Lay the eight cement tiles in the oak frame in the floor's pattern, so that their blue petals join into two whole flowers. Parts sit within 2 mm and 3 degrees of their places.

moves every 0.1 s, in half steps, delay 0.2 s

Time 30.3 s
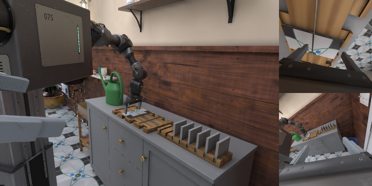C514 R464519304557534575571526434110e366520261 L488610552490597522422506438110e467491556

L558482438469496475500
L560482438469496475500
L563484433469498477500
L567486431469498475500
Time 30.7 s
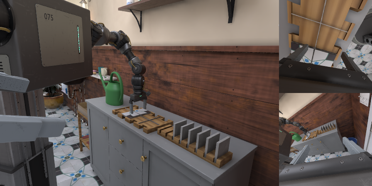C514 R465519304557534575571526434110e366520261 L500606539507600499425505434110e464486558

L571488427469498475500
L573488425469498475500
L577490421471500475500
L577492421471500473500
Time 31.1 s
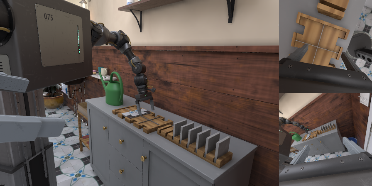C514 R465519304557534575571526434110e366520261 L515603524524594478427503432110e465487557

L575494421471502473500
L573496423469504475500
L571498427469504475500e543542478
L565502431471506475500e545544474
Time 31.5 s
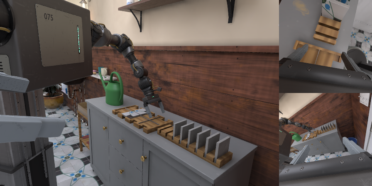C514 R464519304557534575571526434110e366520261 L532602507540581458426502433110e471494555

L562504436471508475500e539552472
L550512444471508477500e535562469
L544514450473506479500
L535518463477504481500
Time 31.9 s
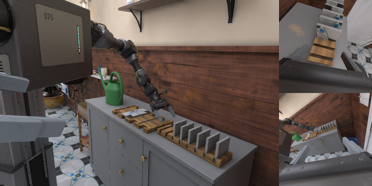C514 R465519304557534575571526434110e366520261 L545603493550562439423501437110e480505549

L523520473479504485500
L513520485486502489500
L506520492492500492500
L502516496496500496500
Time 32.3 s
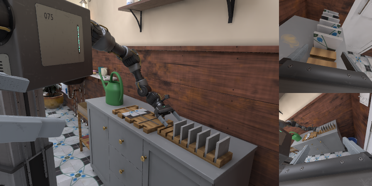C514 R465519304557534575571526434110e366520261 L551606486554546430421500439110e483518542

L500508500
hold
hold
L511510484
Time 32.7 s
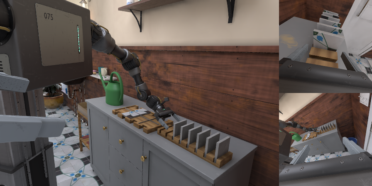C514 R465519304557534575571526434110e366520261 L551609486555544429421500439110e483521541

L523520471
L525520469
L517514477500500500500
L508508488
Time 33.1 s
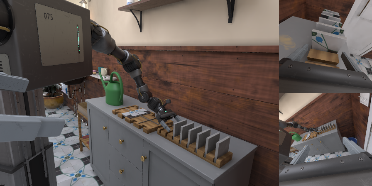C514 R465519304557534575571526434110e366520261 L555612481555544429421500439110e486525537

L502502498
hold
hold
L500500500500500500460
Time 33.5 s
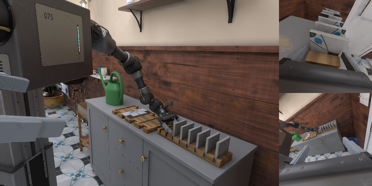C514 R464519304557534575571526434110e366520261 L556613480555544429421500439110e487526536

L500500500500500500460
L500500500500500500460
L500500500500500500460
L500498500500500500490
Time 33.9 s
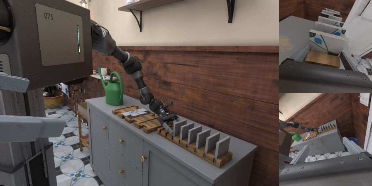C514 R465519304557534575571526434110e366520261 L556613480555544429421500439099e487526536

L500486500500500500490
L500474500500500498490
L500462500
L496456502500500500500
